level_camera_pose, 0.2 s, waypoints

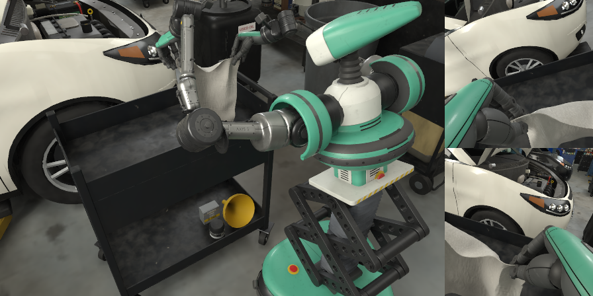R 22 540 1160, -52 83 -20, -56 -16 81, 0, tips 15 44 125, 21 51 126, 3 51 126, -12 47 122, -28 49 109. L -154 492 1055, 11 99 9, 78 -3 -62, 0, tips 13 -40 125, 21 -52 126, 4 -53 127, -13 -47 122, -28 -49 109. Camera 1630, -2 63 78, 100 3 0
R506635540448583480444484581000t500500500i500500500m500500500r500500500l500500500 L462623514511599509578497438000t500500500i500500500m500500500r500500500l500500500

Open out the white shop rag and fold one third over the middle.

R508631537453584474435487575000t504538481i498478490m502488494r500501500 L460628508512599507571496430000t506464481i497522490m500513493
